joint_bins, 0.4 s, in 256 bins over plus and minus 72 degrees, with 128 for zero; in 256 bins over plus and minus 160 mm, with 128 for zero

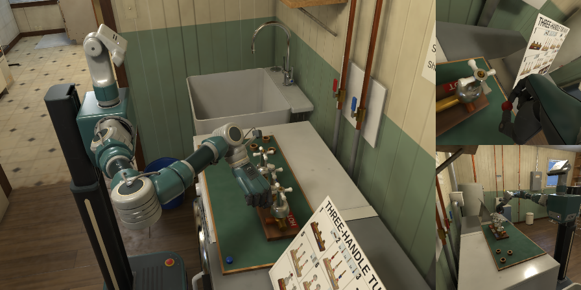R joints 117 75 -110 120 -117 98 -82, 473 -364 147, 0 1 -100, 54 -84 -1, 7, tips 18 31 106, 18 61 108, 6 44 64, -10 42 58, -21 41 52. Torso joints 636. Base. Camera 296 -1163 903, 8 83 -55, 99 -13 -6

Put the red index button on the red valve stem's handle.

129 111 132 109 134 126 123 0 128 128 128 128 128 128 128 128 128 128 128 128 128 128 128 128 128 128 128
